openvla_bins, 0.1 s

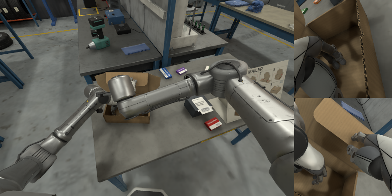R -97 6 659, 0 61 79, 3 -79 61, 41, tips 30 104 101, 29 153 107, 5 171 103, -19 156 106. L -156 90 819, 0 65 76, -94 26 -22, 73, tips 11 -6 134, 25 -95 135, 6 -95 135, -11 -43 71. Base. Head 3 49. Camera 696, 0 -65 -76

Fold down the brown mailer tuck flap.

128 125 135 128 128 128 96 128 128 128 128 128 128 128 127 129 128 128 128 128 128 128 128 128 128 179 128 128 128 128 128 128 128 128 128 128 128 128 128 128 128 128 128
